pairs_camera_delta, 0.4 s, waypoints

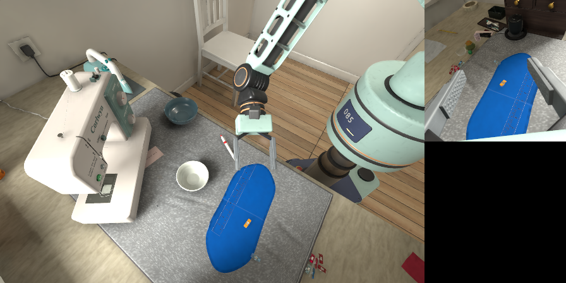R 110 60 493, 2 99 -17, -100 1 -4, 80. Camera 658, 3 -56 -83

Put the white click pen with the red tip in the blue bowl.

position x=-50 y=+18 z=+48 rotation rx=+15.1 ry=+29.6 rz=+14.6
